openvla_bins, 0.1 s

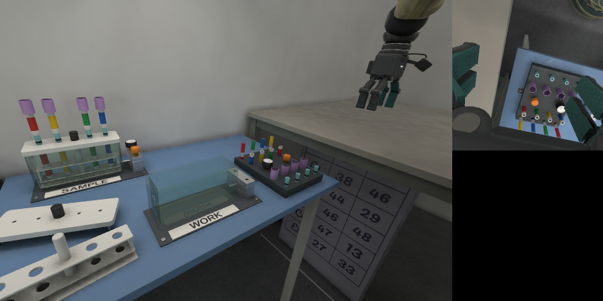R 452 -131 620, -6 91 40, -83 18 -53, 112. Camera 1244, 6 -91 -40

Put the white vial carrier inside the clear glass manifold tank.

126 128 129 128 128 128 255
